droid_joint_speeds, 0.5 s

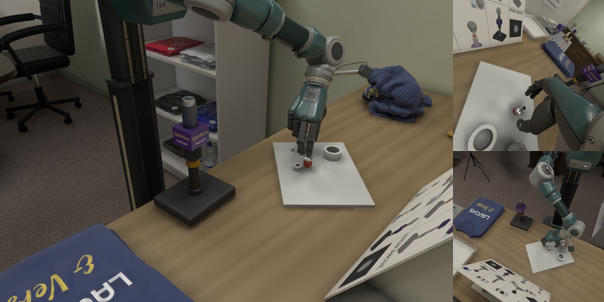R joints 87 0 -121 66 -100 92 -30, 575 -8 79, 0 0 -100, 17 -99 0, 56, tips 15 11 124, 24 82 126, 7 83 126, -10 40 66, -21 39 59. Torso joints 758. Camera 884 -742 519, -53 68 -51, 80 60 -1

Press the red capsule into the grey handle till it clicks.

[-0.08, 0.02, 0.08, -0.03, -0.11, 0.04, -0.02, 0.41, 0.000, 0.000, 0.000, 0.000, 0.000, 0.000, 0.000, 0.000, 0.000, 0.000, 0.000, 0.000, 0.000, 0.000, 0.000, 0.001]
